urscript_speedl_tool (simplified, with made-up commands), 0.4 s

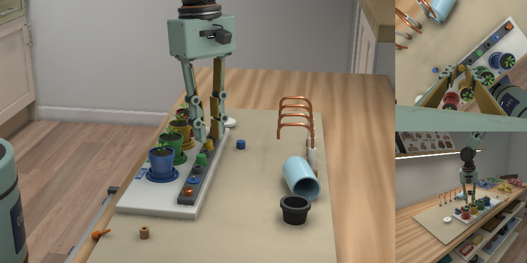R 20 466 1175, 7 99 -12, -87 0 -49, 29. Base. Camera 1412, 0 37 93, 100 1 0

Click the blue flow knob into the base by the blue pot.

speedl(in_tool([-0.020, -0.101, -0.040, 0.07, 0.00, -0.49]), a=5)
rq_move(207)
set_base([0.000, 0.000, 0.000])
